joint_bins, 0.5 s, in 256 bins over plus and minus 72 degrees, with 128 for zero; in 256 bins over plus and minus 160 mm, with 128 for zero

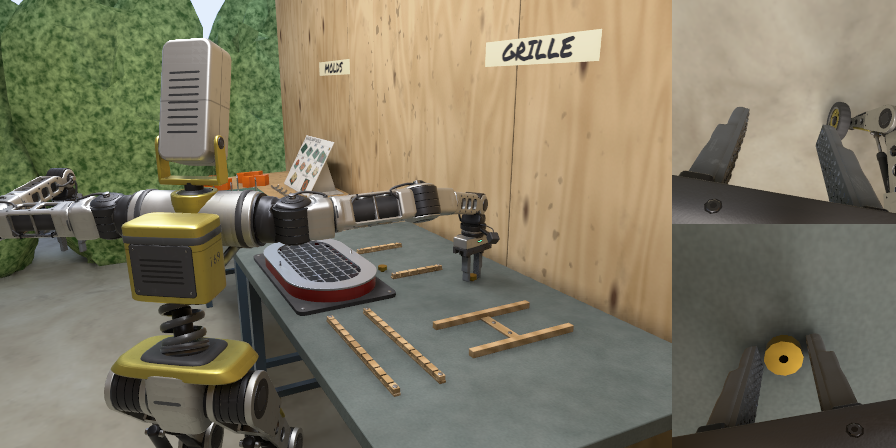R joints 96 63 -118 43 -71 77 -73, 450 -609 16, 0 0 -100, -76 65 0, 36. L joints 101 102 -91 99 -91 100 -3, 292 554 111, 0 0 -100, 0 -100 0, 54. Torso joints 345. Base. Camera -994 -558 569, 94 22 -27, 22 -98 -4

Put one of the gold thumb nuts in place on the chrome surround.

132 129 128 130 126 131 129 0 128 128 128 128 128 128 128 125 128 128 128 128
